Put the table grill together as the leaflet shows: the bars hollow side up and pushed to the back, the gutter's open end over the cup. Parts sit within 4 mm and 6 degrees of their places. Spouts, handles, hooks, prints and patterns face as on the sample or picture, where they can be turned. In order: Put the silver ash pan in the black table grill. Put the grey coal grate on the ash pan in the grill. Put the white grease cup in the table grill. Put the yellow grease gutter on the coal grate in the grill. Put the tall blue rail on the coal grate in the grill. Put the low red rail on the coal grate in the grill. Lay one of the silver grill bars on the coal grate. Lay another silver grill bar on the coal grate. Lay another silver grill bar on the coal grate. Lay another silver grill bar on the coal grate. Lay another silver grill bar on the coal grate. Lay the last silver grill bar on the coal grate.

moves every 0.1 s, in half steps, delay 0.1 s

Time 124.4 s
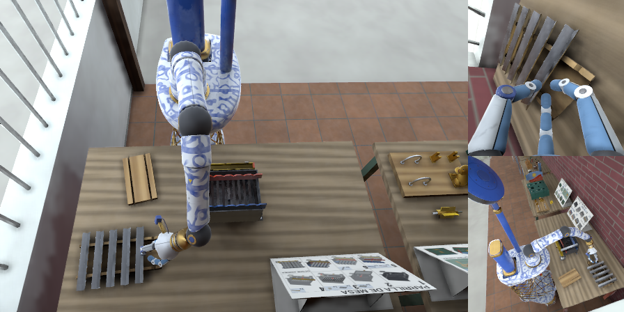C562 R439768297430570490570571509018t500483647i514508647m485509647e480673366

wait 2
R494506498
R487512497
R480518497
R478520496
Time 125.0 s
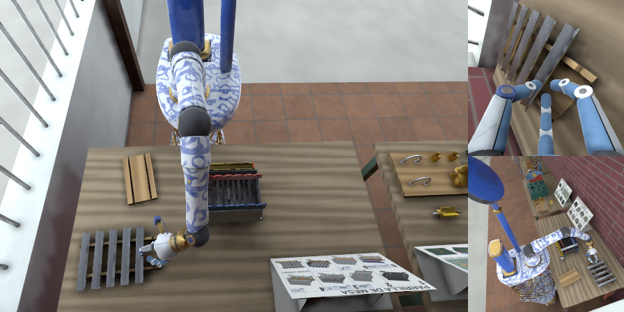C562 R438770297430570490570571509018t500483647i514508647m485509647e479674366

R481518498
R488512499
hold
hold
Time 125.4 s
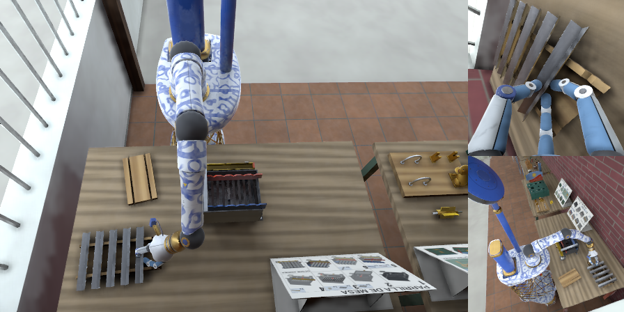C562 R434773297430570490570571509017t500483647i514508647m486508646e477678365

hold
Rt500505500i495497500m503498500
hold
Rt500505500i495497500m504498500
Rt500505500i495497500m504498500
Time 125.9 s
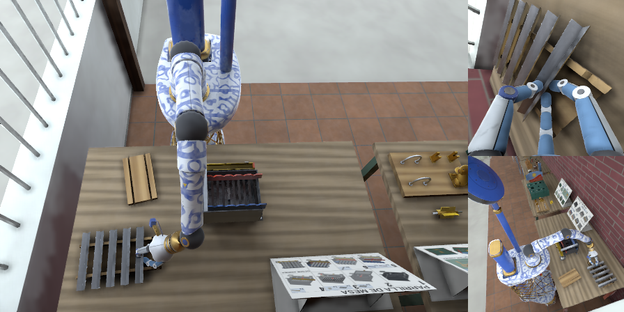C562 R434774296430570490570571509011t500487647i511507647m488507646e477678365

Rt500505500i495497500m504498500
Rt500500499i495497499m504497500
Rt500499499i495497499m504497500
Rt500507497i493496496m505497497
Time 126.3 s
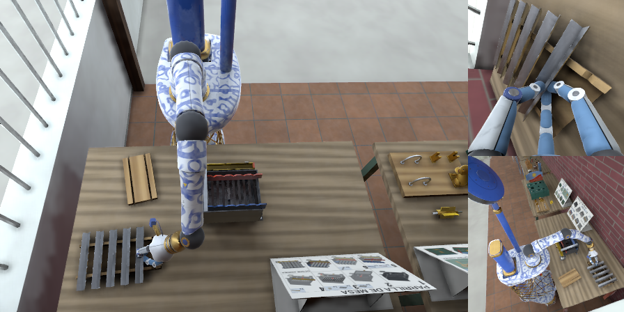C562 R434773296430570490570571509004t500489648i507505648m492505647e477678365

Rt500517492i484490488m515491489
Rt500524487i474485478m524486480
Rt500524485i472483475m526485477
Ri473483476
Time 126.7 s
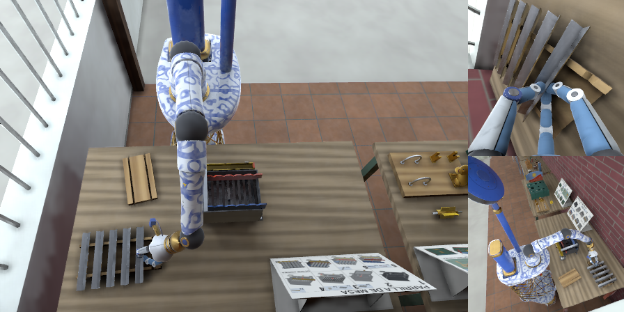C562 R434773296430570490570571509000t500491646i505504646m494504646e477678365

Rm525485478
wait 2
R500488500
R500472500
R500444500
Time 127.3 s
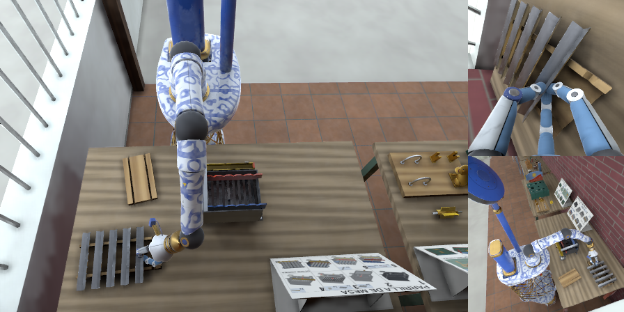C562 R434772296430570490570571509000t500492646i505504646m494504645e477677365

R502420501
R506404505
R515400514500502500500
R534414531498502499500
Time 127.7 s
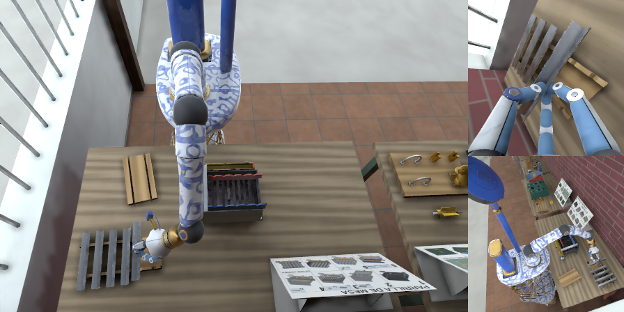C562 R435754297430570490570571509000t500492646i505504646m494504645e477664368

R555430550497502500500
R568448563497504500500
R574464568497504500500
R577474570497504500500
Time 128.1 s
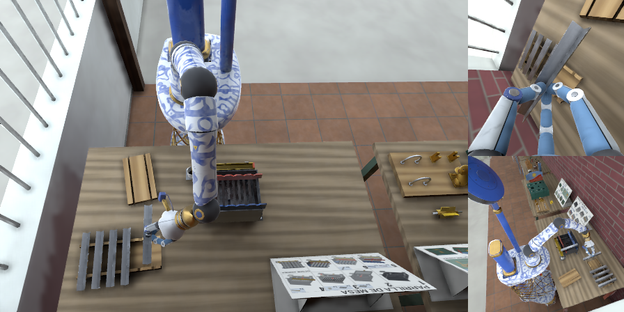C562 R447741309430571489570571506000t500492646i505504646m494504645e482648377

R579480571499504502500
R579484571499504502500
R579488571497504500500
R579488574497504500500
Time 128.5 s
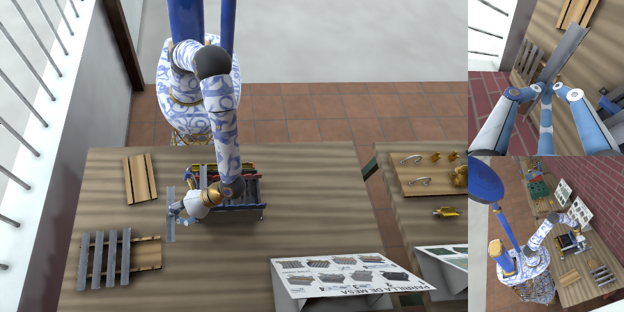C562 R464737324430570488570571503000t500492646i505504646m494504645e491638387

R579490574497504500500
R580492573497504500500
R579496571497504500500
R572504567499504502500
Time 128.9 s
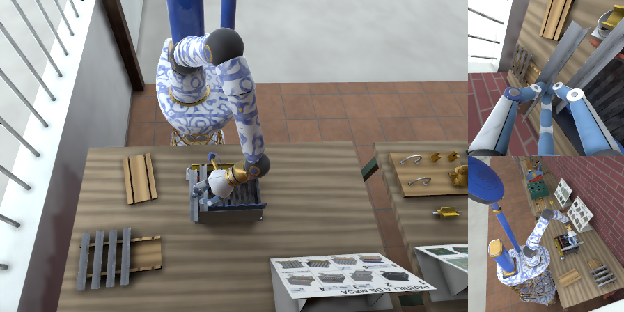C562 R482735340429570487570571500000t500492646i505504646m494504645e498633396

R563514559499502502500
R548524545497502500500
R532528530
R516526515
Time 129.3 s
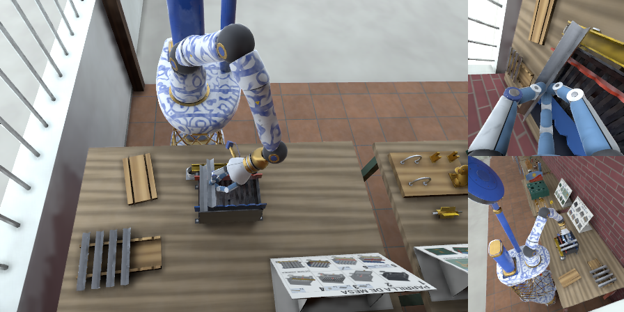C562 R494738351429569487570572497000t500492646i505504646m494504645e505633401

R506518505
R502510501
hold
hold
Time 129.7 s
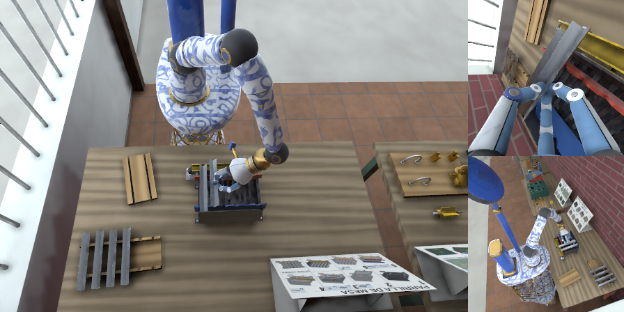C562 R496742352429569487570572497000t500492646i505504646m494504645e507636400

hold
hold
R499508494502500501500
R501516488502502504500
R503522487502502504500
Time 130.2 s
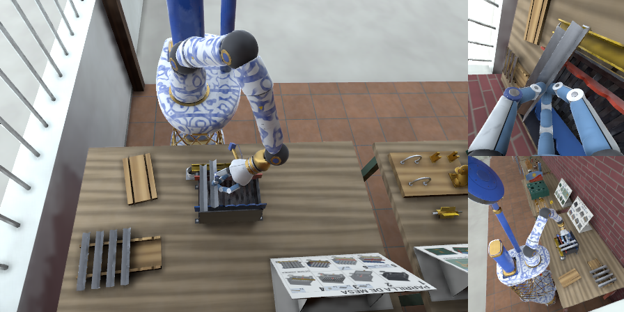C562 R495743351428569488569572497000t500492646i505504646m494504645e508637399

R501524488
R502518494
R504512498
hold
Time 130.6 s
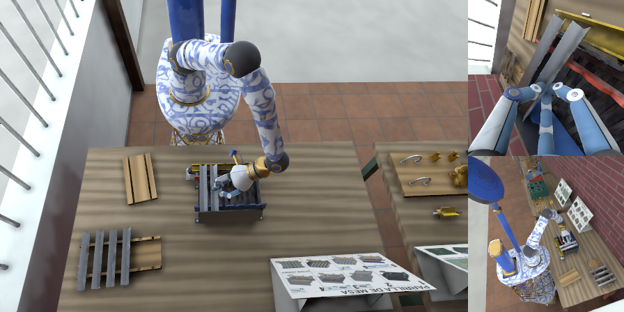C562 R496747349427568489568573497000t500492646i505504646m494504645e510642396

hold
R502504501t500518489i479487483m519488485
Rt500506497i492495495m507496496
Rt500499500i500501500m500501500
Rt500499500i501501500m499501500
R500502500t500499500i501501500m499501500
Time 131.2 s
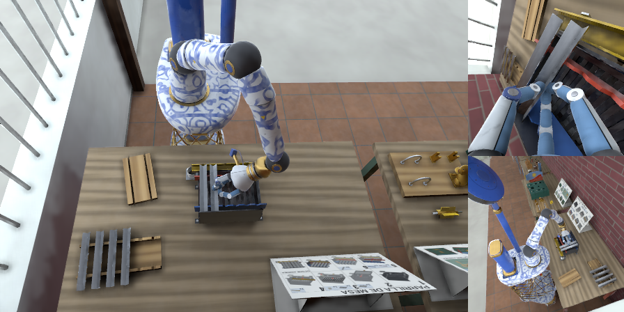C562 R496748349427567489568573497001t500489647i506504647m493504646e510642396

Rt500499499i502501499m499501499
Rt500496499i506503500m496503500
Rt500496499i506503500
Rt500496500m496502501
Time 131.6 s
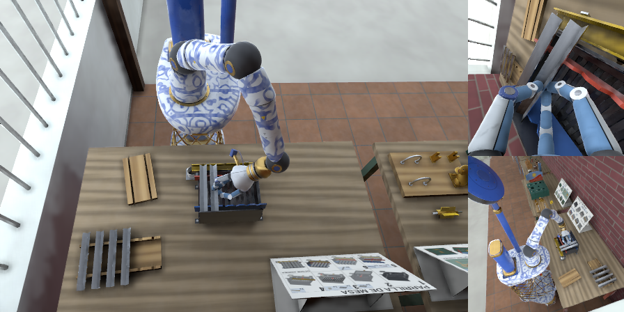C562 R496748349427568489568573497009t500486646i510506646m490506646e510642396

Rt500498500
hold
hold
R509492502t500499500i502501500m498501500
R516480502
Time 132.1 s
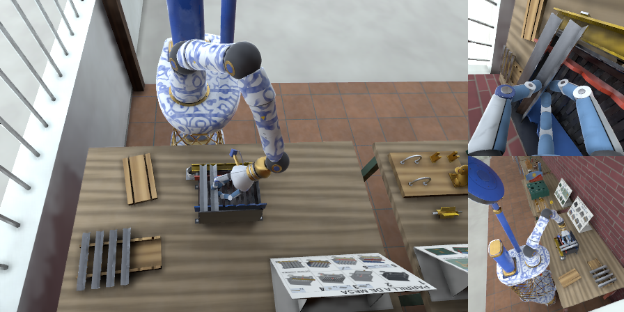C562 R496748349427568489568573497015t500483646i513508647m488507646e510642396

R516456502t500500501m498501500
R508434499
R487424487t500501500
R465430473503498500500
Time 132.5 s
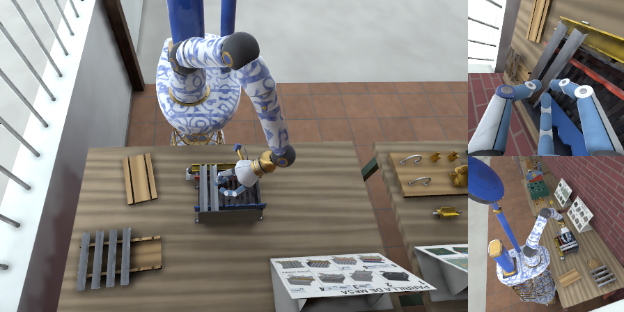C562 R499737349428568488569573497018t500483647i515509647m486508646e508638399

R442460455
R423494443503498500500
R420516437503498500500
R418524439503498500500
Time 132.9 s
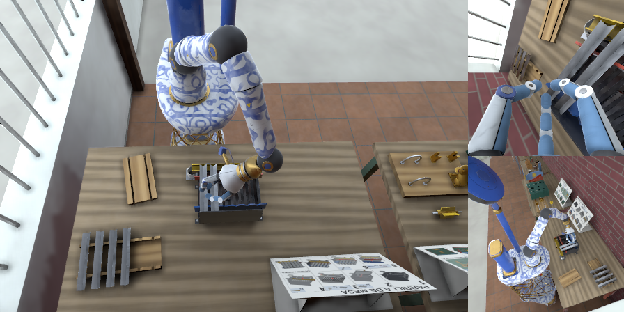C562 R485731339428569489569572500018t500483646i515509647m485509646e500633398

R418528439503498500500
R420530440503496500500
R420532437
R421534439501496498500
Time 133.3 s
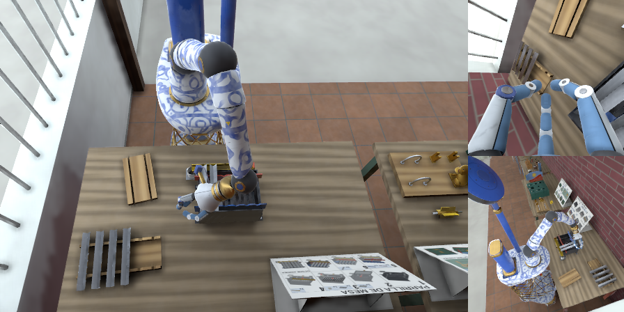C562 R467737326428569490569572503018t500483646i515509647m485509646e494638389

R420534440501496498500
R420536440501496498500
R423538440503496500500
R424540441
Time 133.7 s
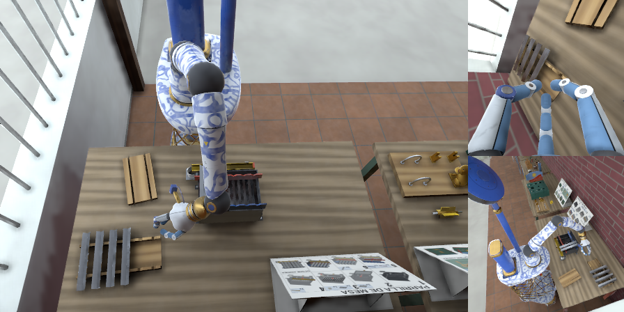C562 R450744313429570491570572506018t500483646i515509647m485509646e487646380

R426546442500496500500
R429552447501496498500
R439558455
R453562463
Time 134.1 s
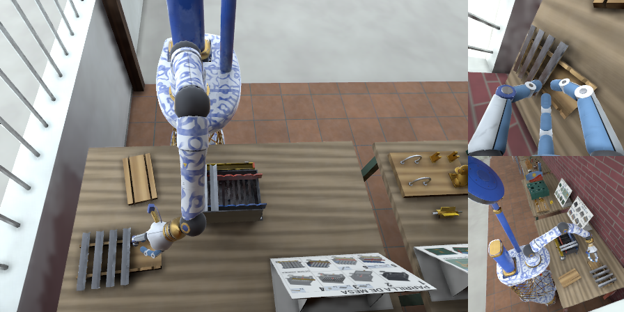C562 R434755301429570491570571509018t500483646i515509647m485509646e478659371

R471558475500498500500
R484550488
R494536495
R500520497
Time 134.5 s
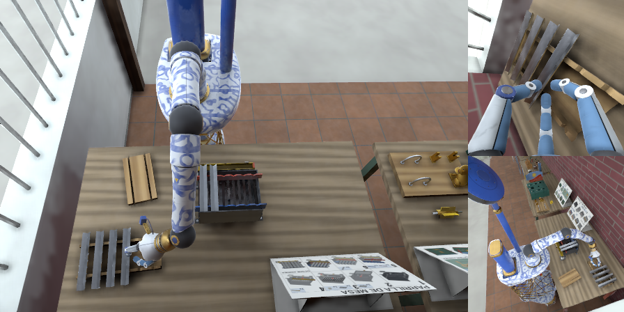C562 R428766296429570491570571510018t500483646i515509647m485509646e474672366

hold
R502502501
hold
R500500500
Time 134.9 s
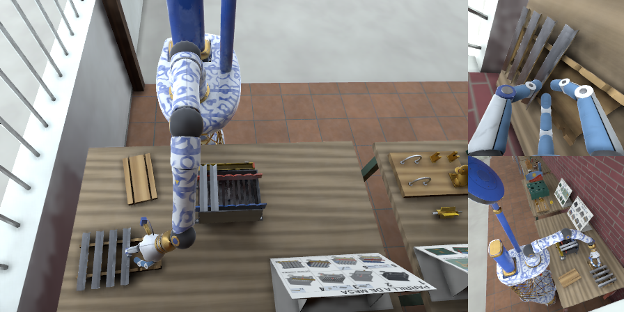C562 R428768296429570491570571509018t500483646i515509647m485509646e474674365

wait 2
R493506499
R487512497
R480518497498500499500
R477522497
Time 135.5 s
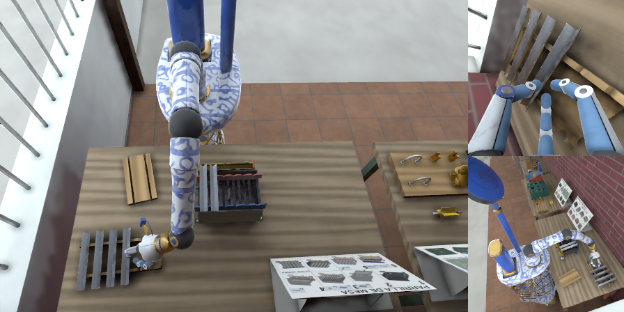C562 R426770295429570491570571509018t500483646i515509647m485509646e473675365

R482516496
R491510498
R496506499
R497502500
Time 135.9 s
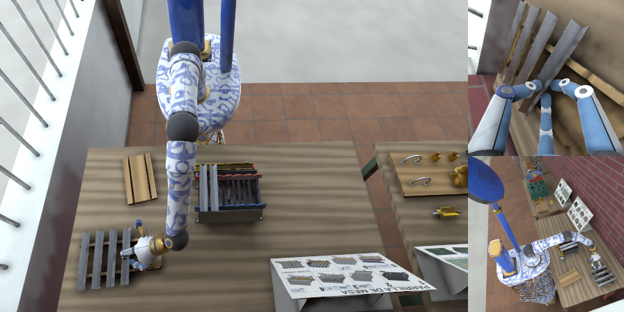C562 R423773295430571490570571509017t500483646i515509647m486508646e471678364

hold
Rm498501501
Rt500502500i498498500m500499501
Rt500505500i496497500m503498501
Ri496497500m504497500
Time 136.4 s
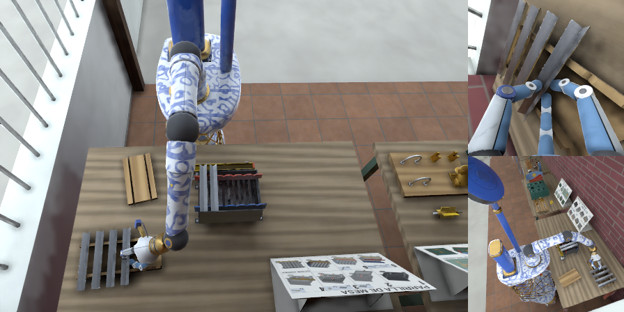C562 R422773295430571490570571509016t500484646i514508647m486508647e471678364

Rt500505500i495498500m505497500
Rt500505500i495498500m505497500
Rt500505500i495497500m505497500
Rt500499500i495497500m506497500
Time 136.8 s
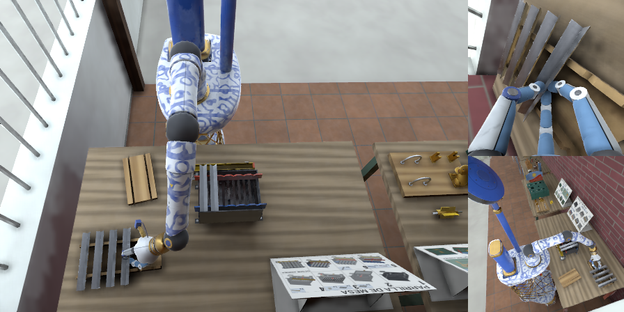C562 R422773295430571490570571509005t500490647i509506647m491506648e471678364

Rt500505497i493496496m507495496
Rt500515491i483490487m517489487
Rt500523486i475485479m524485478
Rt500524485i475484478m526484477
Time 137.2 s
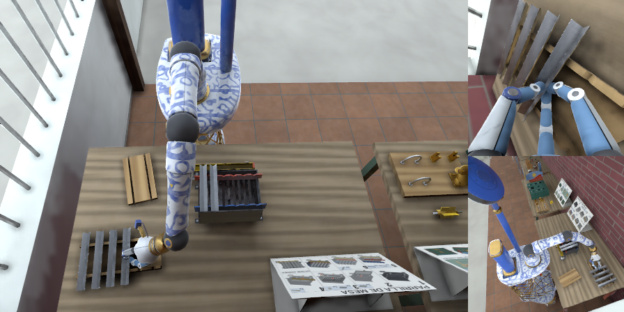C562 R422773295430571490570571509000t500491646i506504646m494504646e471678364

Ri474485477
Rt500522486m526484477
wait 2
R502486501i475485478
R503468500
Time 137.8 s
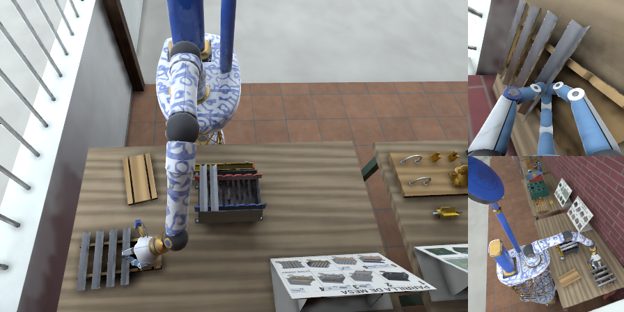C562 R422773295430571490570571509000t500492646i505504646m495504646e471678364

R503442502
R509420507
R534418524
R561430542499502502500
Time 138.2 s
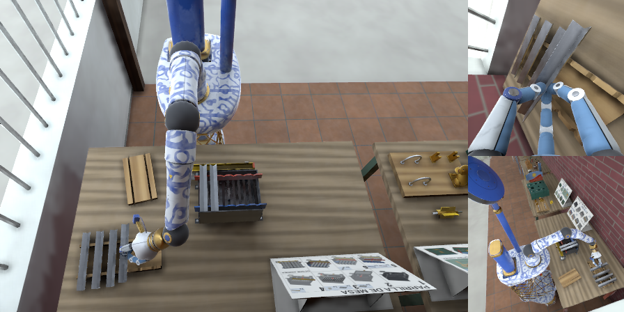C562 R424760296430571490570571509000t500492646i505504646m495504646e472668366

R576442552e537426537
R583450557497504500500
R583456560497504500500
R586460562497502500500
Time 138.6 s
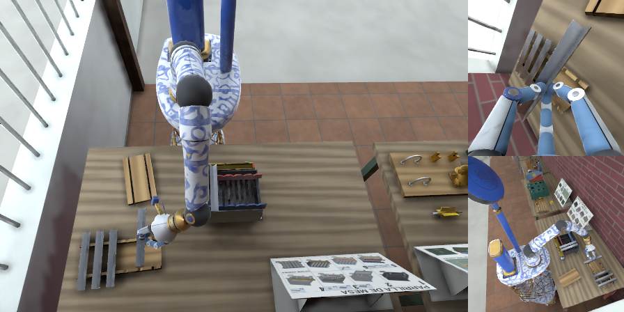C562 R441748308430570489570571506000t500492646i505504646m495504646e480652374

R586462562499504502500
R586462562499504502500
R587464560499504502500
R586464562497504500500
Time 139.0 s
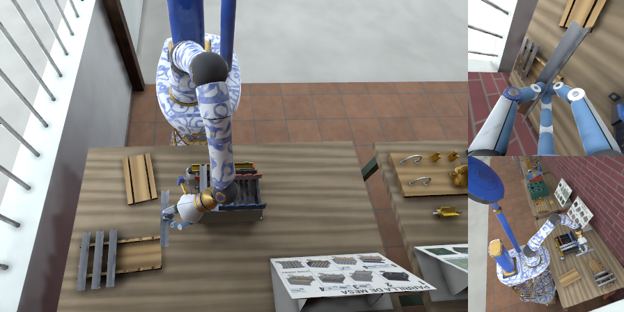C562 R460739321429569488570572503000t500492646i505504646m495504646e489641384

R586464562
R589464562499502502500
R589466562498504503500
R590470563497504500500
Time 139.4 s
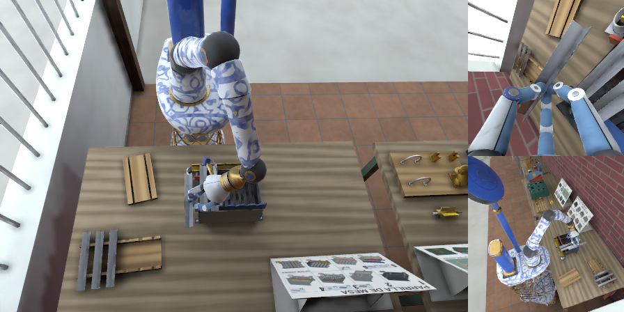C562 R478732334428569488569572501000t500492646i505504646m495504646e496634394

R589480564497504500500
R588494563
R578520556499502502500
R562542544499502502500
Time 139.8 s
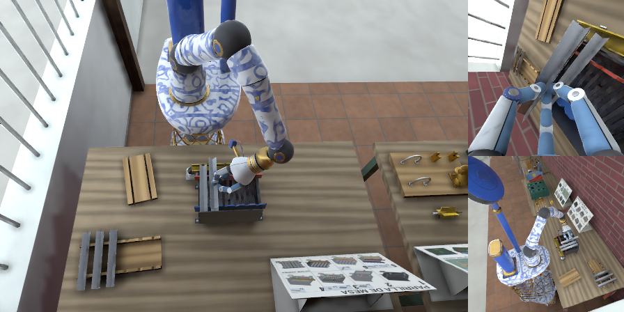C562 R497729348428568487569572498000t500492646i505504646m495504646e503631401

R539554528
R519552515500502500500
R506538505
R502522501
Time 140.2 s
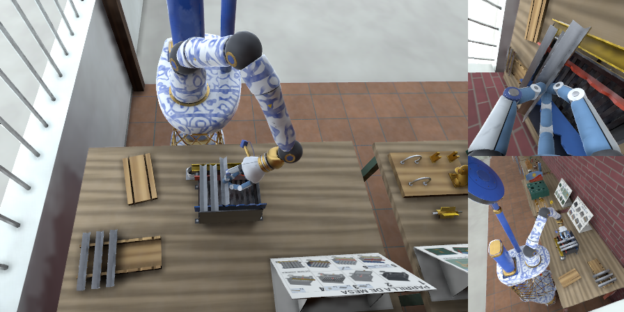C562 R505740353427567488568573496000t500492646i505504646m495504646e510638400

R499510502
hold
R500500500
hold
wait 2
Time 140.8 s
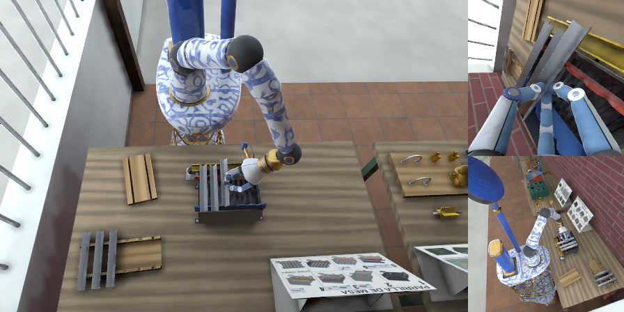C562 R505742353427568488568573496000t500492646i505504646m495504646e511640399

R499508494
R500516487502498501500
R501522486
R503524490
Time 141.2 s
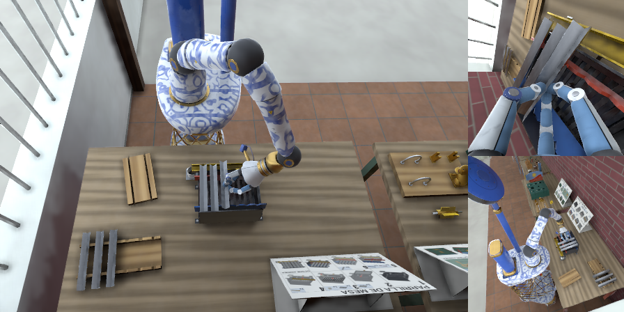C562 R505744351427567488568573497000t500492646i505504646m495504646e512642398

R502520494
R502512497
R503504500
hold
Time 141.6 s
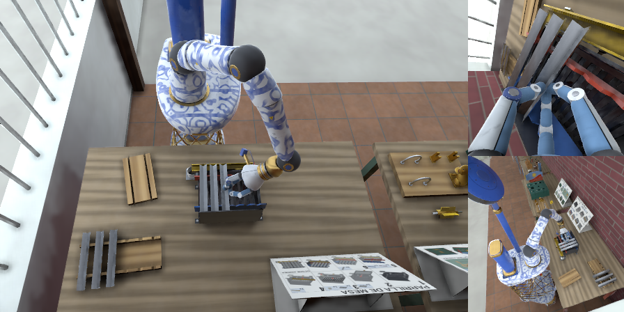C562 R505748350427567488568573497000t500491646i505504646m495504646e513645396

R503504500
hold
Rt500517490i480488485m520488484
Rt500506497i493496496m507496496
Rt500499500i500501500m500501500
Ri501501500m499501500
Rt500499499i501501499m499501499
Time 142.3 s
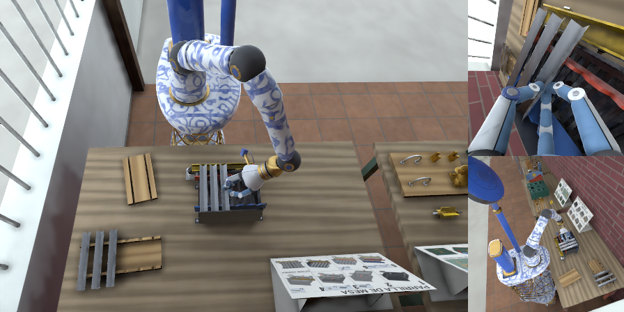C562 R505748350427567487568573497002t500488647i507504646m494504647e514645396

Rt500499499i502501499m498501499
Rt500497499i504503500m495503500
Rt500496500i505503501m495503501
Rt500496500
hold
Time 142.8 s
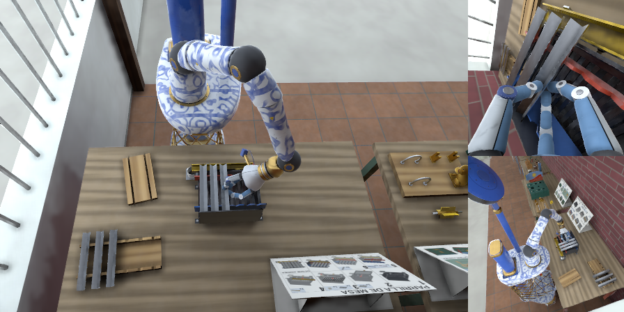C562 R506748350427567487568573497011t500485646i510506646m489506646e514645396

Rm498501500
Rt500499501i501500500
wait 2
R509492502t500497501i502501500m499501500
R518478504
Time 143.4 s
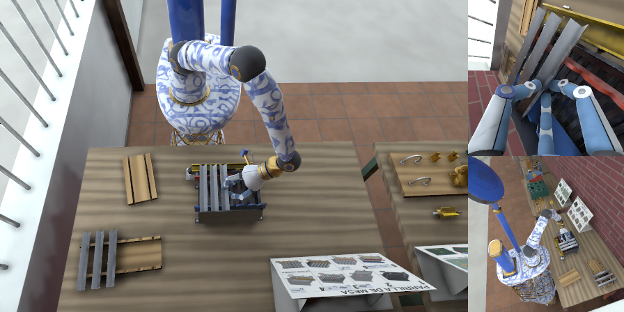C562 R506748350427567488568573497016t500482647i513508646m486508646e514645396

R516452502t500501500
R502430497
R466436479501500498500
R431456459503498500500
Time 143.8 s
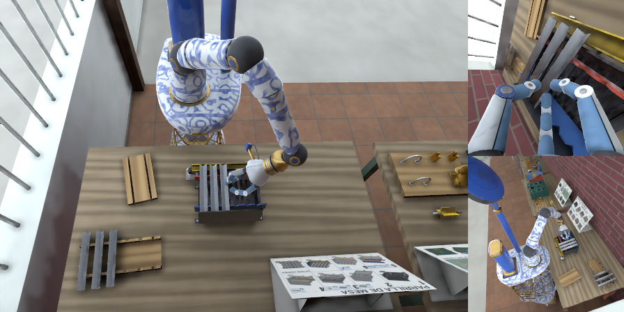C562 R507737350428568487569573498018t500482647i515508646m486509646e512640399

R411476446
R406492442503498500500
R406502442503498500500
R404506441503498500500
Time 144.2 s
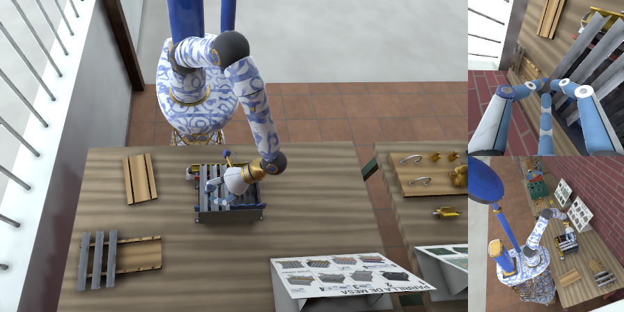C562 R488733338428568488569572500018t500483647i515508646m486509646e502635396

R407508443503498500500
R407508443503498500500
R406508442
R406510442501496498500
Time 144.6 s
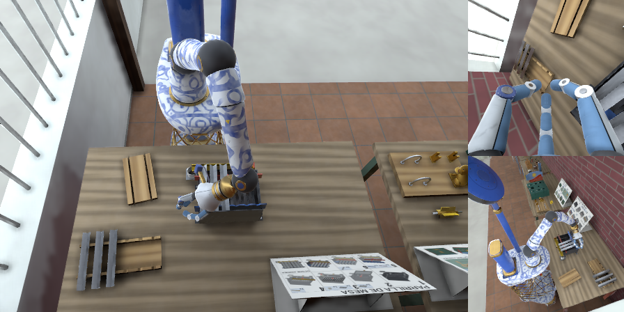C562 R467734325428569489569572503018t500483647i515508646m486509646e493637390

R406510442501496498500
R407508443503498500500
R406510442503498500500
R407516440501496498500
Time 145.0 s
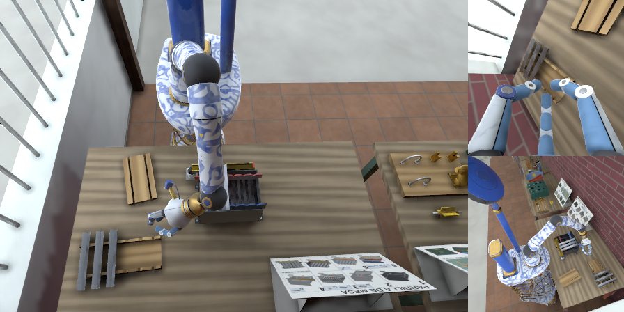C562 R446736313429570490569572506018t500483647i515508646m486509646e484641382

R411526446
R412536447500498500500
R420554450502498501500
R433568456503496500500
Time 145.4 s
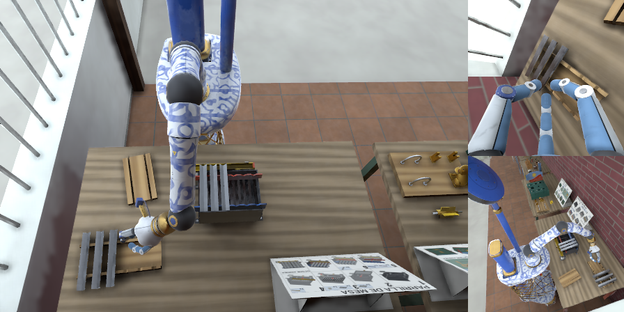C562 R426743301429570491570571508018t500483647i515508646m486509646e474651374

R452580468
R468582480
R485574491
R495560496
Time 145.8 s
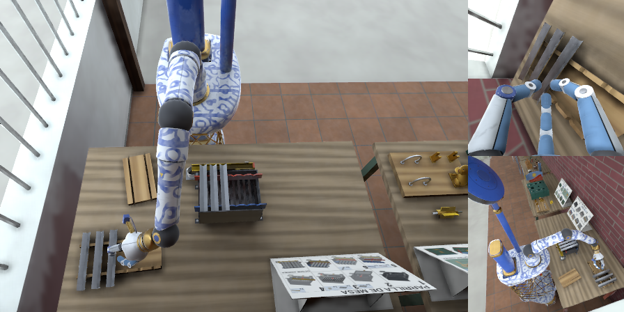C562 R416760295429570491570571510018t500483647i515508646m486509646e467667366

R501540498
R503524500
R502510501
R500504500
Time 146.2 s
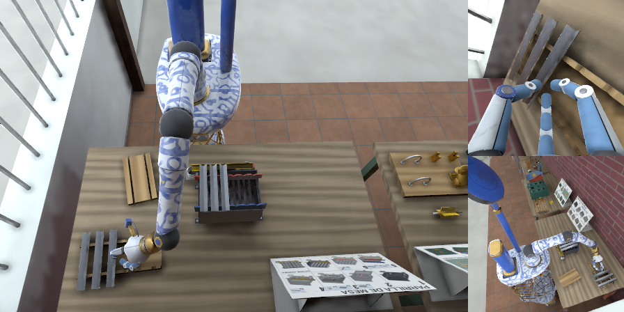C562 R416768294429570490570571510018t500483647i515508646m486509646e467675365

hold
hold
hold
R494506501
R486514499
